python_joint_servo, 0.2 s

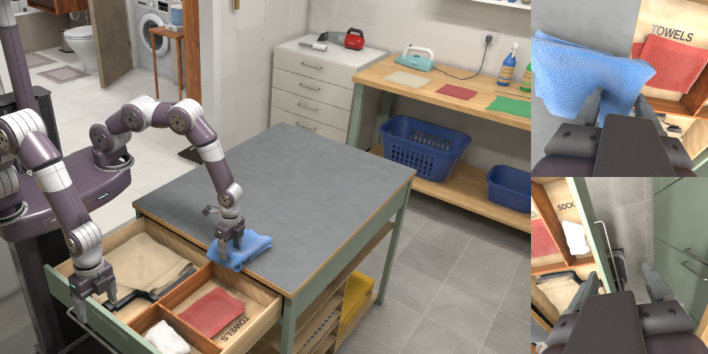R joints -2 31 18 101 0 31 2, 453 -176 981, 0 0 -100, 0 -100 0, 78. L joints 15 52 17 86 0 25 -14, 480 302 871, 0 0 -100, 0 -100 0, 60. Torso joints 781. Base. Camera 1283 -611 1911, -50 69 -52, 79 61 4
right.servo_j([-0.033, 0.537, 0.306, 1.762, -0.006, 0.537, 0.039])
right.gripper.move(0.078)
left.servo_j([0.261, 0.908, 0.296, 1.501, -0.009, 0.430, -0.248])
left.gripper.move(0.060)
torso.move(0.781)
base.move(0.000, 0.000, 0.000)

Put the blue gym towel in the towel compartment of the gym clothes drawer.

left.servo_j([0.254, 0.906, 0.298, 1.502, -0.010, 0.430, -0.241])
left.gripper.move(0.065)
